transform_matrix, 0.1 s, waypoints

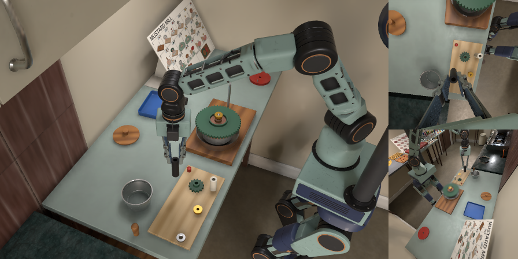R 449 302 199, 1 1 -100, -86 -51 -1, 23. Base. Camera 12 888 1070, 37 -59 -72, -85 -53 0
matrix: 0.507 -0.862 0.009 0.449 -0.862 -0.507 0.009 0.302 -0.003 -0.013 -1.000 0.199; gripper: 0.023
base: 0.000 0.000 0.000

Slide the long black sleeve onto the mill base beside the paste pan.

matrix: 0.503 -0.864 0.008 0.457 -0.864 -0.503 0.007 0.231 -0.002 -0.010 -1.000 0.234; gripper: 0.000
base: 0.000 -0.001 0.000
